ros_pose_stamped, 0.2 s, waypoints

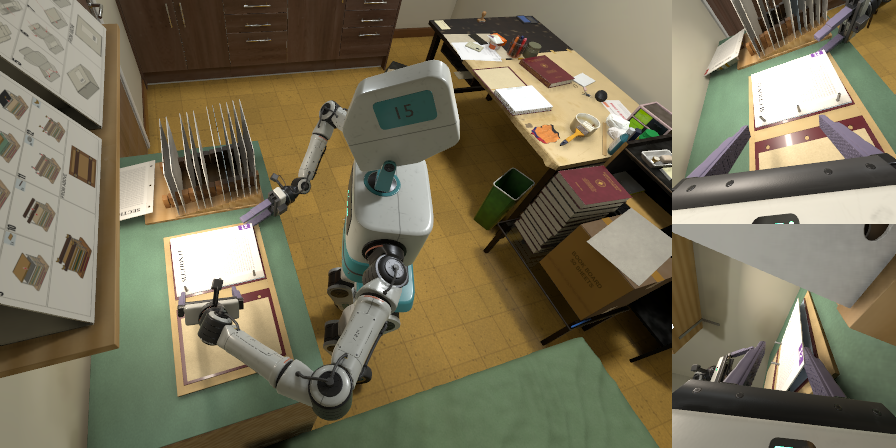R 483 -70 62, 69 72 -9, 9 -21 -97, 68. L 521 236 122, 32 -63 -71, -94 -30 -16, 128. Base. Camera 245 692 1151, -6 -59 -80, -99 -5 12
right_pose: {position: {x: 0.4827, y: -0.0696, z: 0.0620}, orientation: {x: -0.711, y: 0.204, z: -0.316, w: 0.594}}
right_gripper: {position: 0.0679}
left_pose: {position: {x: 0.5211, y: 0.2356, z: 0.1222}, orientation: {x: 0.730, y: -0.568, z: 0.345, w: 0.161}}
left_gripper: {position: 0.1280}
base: {forward: 0.0000, left: 0.0000, turn_left: 0.000}

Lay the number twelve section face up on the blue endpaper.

right_pose: {position: {x: 0.4827, y: -0.0697, z: 0.0623}, orientation: {x: -0.711, y: 0.204, z: -0.316, w: 0.594}}
right_gripper: {position: 0.0677}
left_pose: {position: {x: 0.5211, y: 0.2354, z: 0.1223}, orientation: {x: 0.731, y: -0.567, z: 0.344, w: 0.162}}
